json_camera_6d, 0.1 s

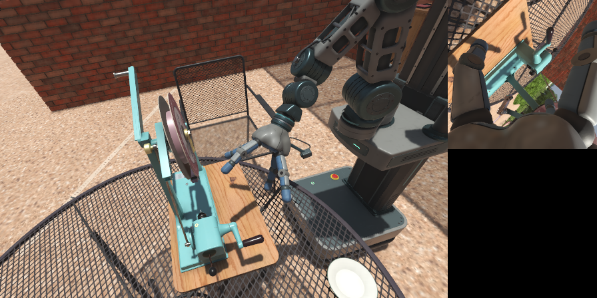R 72 80 580, -50 86 7, -69 -34 -64, 160, tips 0 -93 157, 124 0 138, 0 93 157, -124 0 138. Camera 633, -10 -74 -67
{"arm": {"position": [0.072, 0.080, 0.580], "rotation": [0.528, 0.370, -0.765, -0.687, -0.343, -0.640], "gripper": 0.160, "thumb": [0.000, -0.093, 0.157], "index": [0.124, 0.000, 0.138], "middle": [0.000, 0.093, 0.157], "ring": [-0.124, 0.000, 0.138]}}

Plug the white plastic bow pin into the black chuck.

{"done": true}
